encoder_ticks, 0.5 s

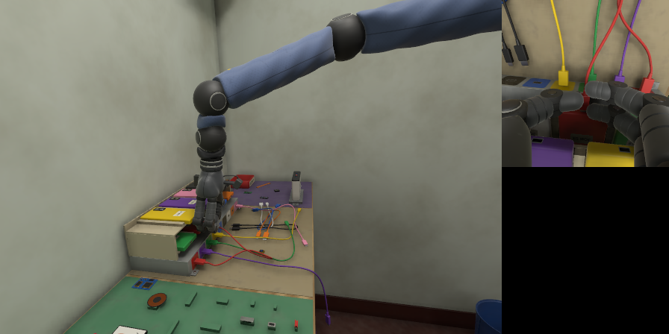R joints 91 11 -114 69 -65 3 43, 933 -9 872, 12 -2 -99, -29 96 -5, 2, tips 0 -14 159, 15 9 162, -15 13 162. Torso joints 783. Base. Camera 495 499 1200, 49 -84 -23, -87 -49 -5
3085,2171,745,2833,1308,2079,2538,2,0,-14,159,15,9,162,-15,13,162,783,0,0,2048

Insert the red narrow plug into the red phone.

3083,2178,748,2832,1329,2082,2532,0,0,6,146,15,-9,150,-15,-6,150,783,0,0,2048
